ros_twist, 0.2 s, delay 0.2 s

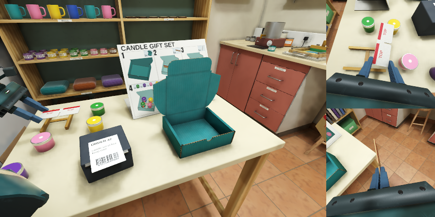R 489 -219 125, 68 7 -73, 11 -99 0, 2. L 329 610 70, 44 -46 -77, -81 -57 -12, 43. Base. Head 25 32. Camera 110 37 370, 77 35 -53, 42 -91 0

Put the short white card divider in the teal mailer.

right_twist: {linear: {x: 0.001, y: -0.001, z: -0.002}, angular: {x: 0.00, y: 0.00, z: 0.00}}
right_gripper: {position: 0.000}
left_twist: {linear: {x: 0.071, y: -0.195, z: 0.079}, angular: {x: -0.03, y: -0.75, z: -0.69}}
left_gripper: {position: 0.033}
cmd_vel: {linear: {x: 0.000, y: 0.000}, angular: {z: 0.00}}
head: {pan: 0.00, tilt: 0.00}
